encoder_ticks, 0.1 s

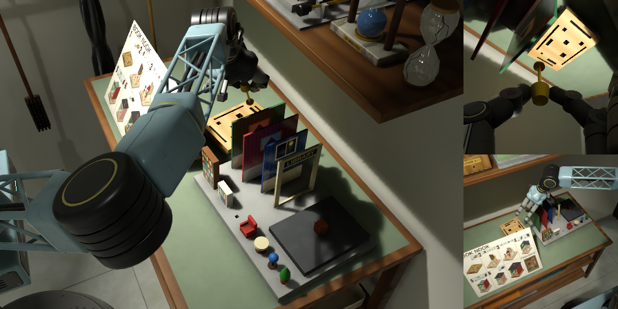R joints 51 65 96 107 -75 57 -76, 776 134 287, 41 34 -85, -70 71 -6, 21, tips 0 -24 176, 30 102 174, 0 20 178, -30 98 176. Torso joints 465. Base. Camera 374 -699 973, 28 64 -71, 92 -40 0
2630,2789,3138,3267,1190,2700,1186,21,0,-24,176,30,102,174,0,20,178,-30,98,176,465,0,0,2048

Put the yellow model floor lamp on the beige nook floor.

2574,2807,3083,3250,1136,2675,1194,6,0,-15,173,30,108,170,0,7,174,-30,98,176,466,0,0,2048
